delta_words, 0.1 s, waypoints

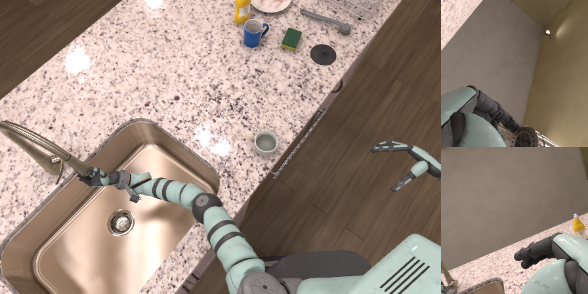R 386 735 268, -89 38 -26, -31 -8 95, 81, tips 13 -10 103, 18 89 104, 3 90 105. L -397 953 336, -25 -96 12, 96 -23 16, 19, tips 13 -17 104, 13 -60 105, 6 -36 60. Camera 1190, 0 92 40, 100 0 0

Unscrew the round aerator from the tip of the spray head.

R right 1 tipaway 0 L tipaway 11 cw 43 tipright 5 close 16t502478494i503520494m500500496
